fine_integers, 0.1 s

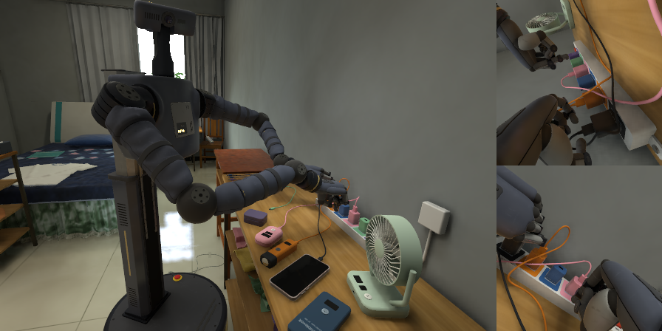R 655 59 82, 32 19 -93, 80 47 37, 0, tips 21 44 80, 17 46 124, 6 43 75, -10 40 66, -21 34 61. L 639 237 95, 83 43 -35, -49 87 -8, 14, tips 17 -27 106, 17 -69 107, 6 -44 69, -10 -40 64, -22 -39 56. Base. Camera 593 -755 442, -28 92 -28, 95 30 3
65504,5906,8165,14478,25254,4877,0,2099,4391,8026,1741,4648,12407,577,4330,7469,-1012,4017,6592,-2059,3438,6098,63928,23676,9482,-5394,18650,2634,1433,1670,-2717,10577,1713,-6891,10731,649,-4408,6903,-1002,-4003,6409,-2188,-3932,5570,0,0,0

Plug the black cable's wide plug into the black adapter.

65512,5881,8184,14476,25251,4878,0,2098,4413,8011,1760,4785,12480,576,4329,7460,-1013,4007,6619,-2037,3434,6095,63949,23673,9547,-5390,18622,2633,2129,1670,-2217,10577,1675,-7055,10808,650,-4418,7377,-1002,-4003,6609,-2144,-3926,5748,1,0,-3
